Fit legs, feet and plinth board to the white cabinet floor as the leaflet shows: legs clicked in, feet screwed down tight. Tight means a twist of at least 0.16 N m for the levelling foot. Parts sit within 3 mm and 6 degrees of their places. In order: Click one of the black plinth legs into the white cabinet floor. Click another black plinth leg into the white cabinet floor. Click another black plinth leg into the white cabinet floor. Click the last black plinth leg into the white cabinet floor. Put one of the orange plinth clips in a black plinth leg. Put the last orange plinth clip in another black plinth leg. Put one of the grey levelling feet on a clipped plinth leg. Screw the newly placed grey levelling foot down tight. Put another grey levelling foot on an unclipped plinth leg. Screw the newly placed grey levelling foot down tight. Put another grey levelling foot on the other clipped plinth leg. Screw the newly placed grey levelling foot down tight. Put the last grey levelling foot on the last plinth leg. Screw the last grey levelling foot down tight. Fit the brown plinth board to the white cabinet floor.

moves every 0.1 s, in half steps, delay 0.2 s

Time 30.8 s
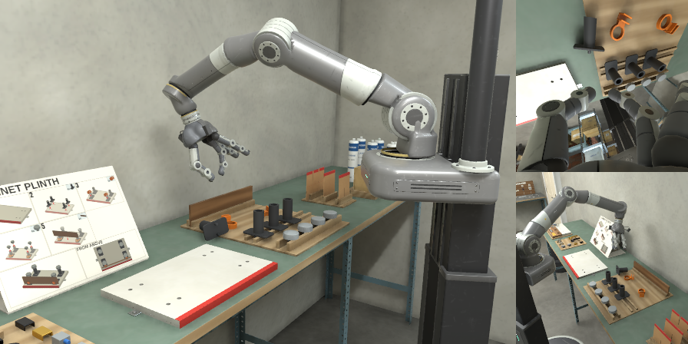C512 R467582628540592498570471565022t500477676i530624657m500522678r470624657e510484570

R497500495
hold
hold
hold
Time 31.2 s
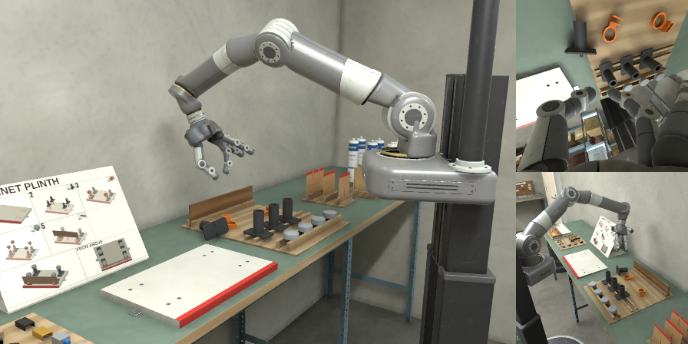C512 R468582631540592498571471564022t500477676i530624657m500522678r470624657e511484572

R500502502t500498500m500501500
R495508503t500490500m500510500
R487520506t500482500m500518500
R477538514
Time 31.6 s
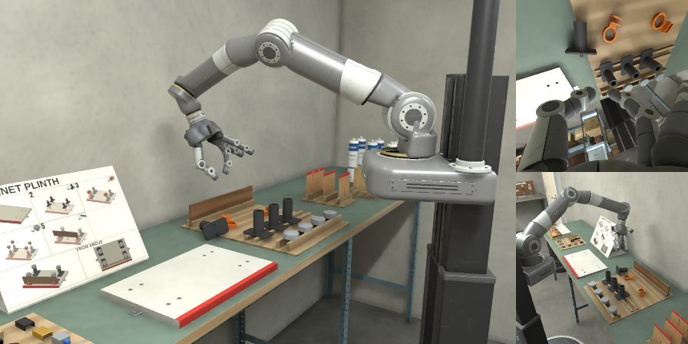C512 R467582631540592498571471564026t500474676i530624657m500524678r470624657e510485572

R467552522
R463560526
R463562524
R468562520
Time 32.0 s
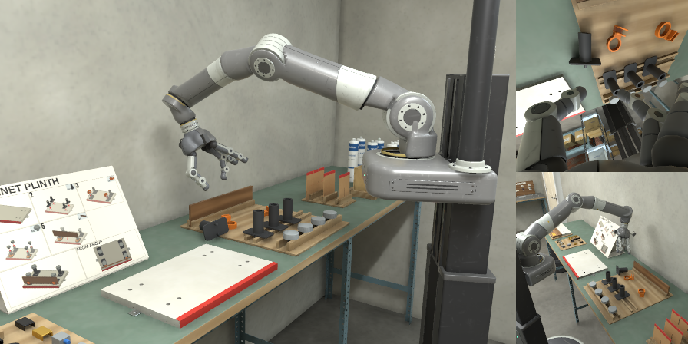C512 R461593635540591498571470564057t500459676i530624657m500539678r470624657e506498578

R472560519
R479558516
R484552511
R488540508
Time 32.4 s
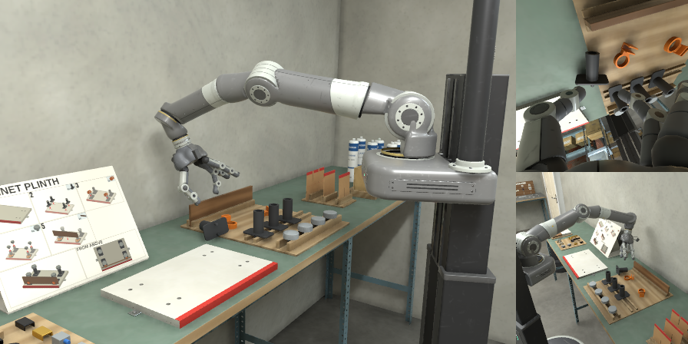C512 R455606639540591498571470564058t500459676i530624657m500540678r470624657e504514586

R493528505
R497514504
hold
hold
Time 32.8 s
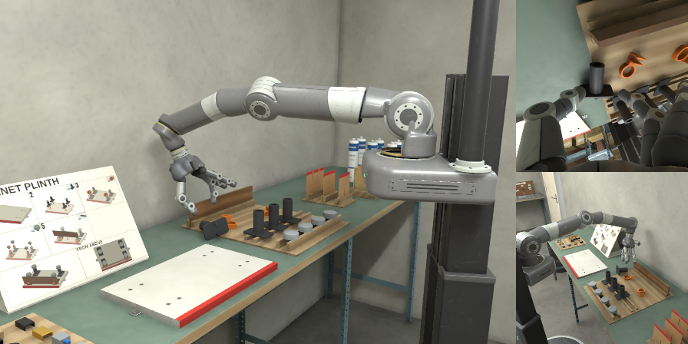C512 R453613640540592498571471564058t500459676i530624657m500540678r470624657e504522589

hold
hold
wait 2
R500510500
R502520502498502498500
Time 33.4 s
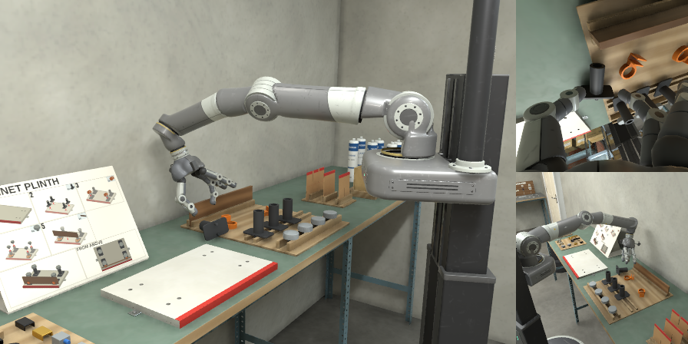C512 R453613640540592498571471564058t500459676i530624657m500540678r470624657e504521589

R506534503496504497500
R506542503496506497500
R506542503
R506540503498502500500
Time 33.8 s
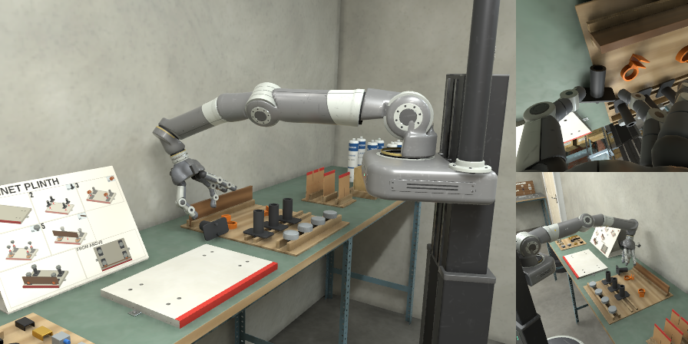C512 R453618641541591495572471563058t500459676i530624657m500540678r470624657e505530593

R504534503
R504532503
R502526502
R502520500
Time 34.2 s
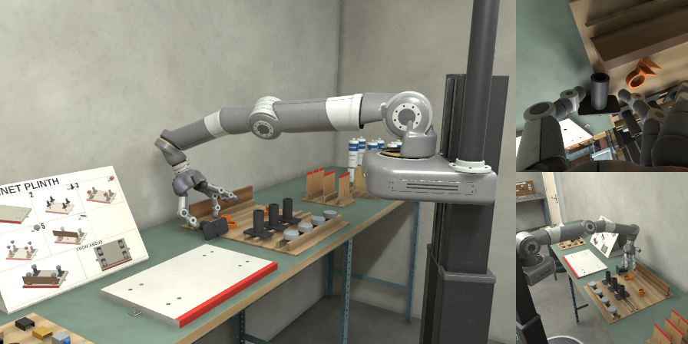C512 R454627641542591494573471562058t500459676i530624657m500540678r470624657e507538596

R502512500
hold
hold
hold
